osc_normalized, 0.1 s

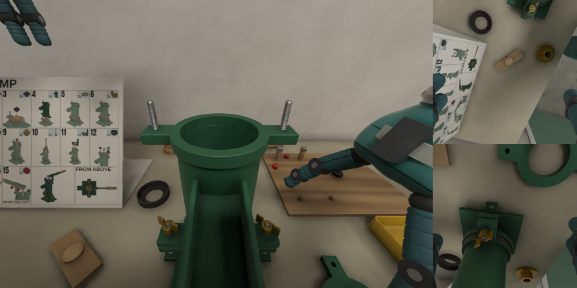R 309 -133 133, 3 34 -94, -99 -15 -9, 126, tips 0 -75 146, 12 74 147, -12 74 147. L 385 227 341, -6 -4 -100, -95 -30 7, 125, tips 0 72 146, 12 -70 147, -12 -70 147. Base. Head 0 30. Camera 198 0 310, 87 0 -50, 0 -100 0

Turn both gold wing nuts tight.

[-0.023, 0.033, -0.019, -0.008, -0.015, 0.145, -1.00, 0.000, 0.000, 0.000, 0.000, 0.000, 0.000, 0.000, 0.000, 0.000, -0.038, -0.005, -0.069, -0.012, 0.032, 0.116, -1.00, 0.000, 0.000, 0.000, 0.000, 0.000, 0.000, 0.000, 0.000, 0.000, 0.000, 0.000, 0.000, 0.000, 0.000]
